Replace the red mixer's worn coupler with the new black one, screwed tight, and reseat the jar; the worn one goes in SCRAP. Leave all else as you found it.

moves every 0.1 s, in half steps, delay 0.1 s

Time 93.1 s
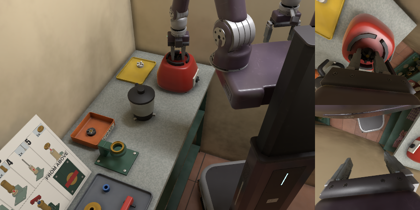C545 R619657495500600500401500489094e638539468 L517690517500600500600499491037e530568492

L504498498500610502500
L504498498500612502500
L506498497500610502500
L506498497500612502500
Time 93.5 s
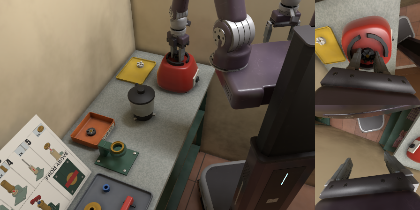C545 R619657495500600500401500489094e638539468 L517690517500600499564499423037e530568493

L506498497500612500500
L505498495500612500500
L507498495498612500500
L507498495498610500500
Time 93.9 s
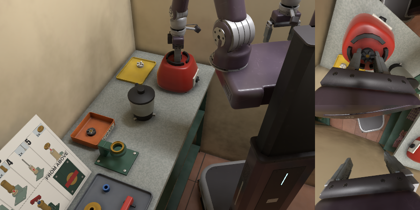C545 R619657495500600500401500489094e638539468 L517690517500600500489500401037e530568493

L507498493498612500500
L507498493498612500500
L505498493498610500500
L505498491498610500500
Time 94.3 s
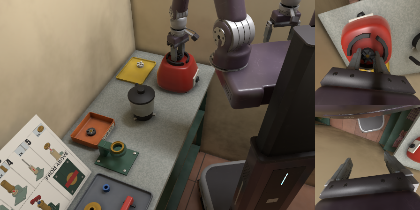C545 R619657495500600500401500489094e638539468 L517690518500600500421500439037e530568493

L505498491498612502500
L505498491498612502500
L503498492498612502500
L503498492498610502500
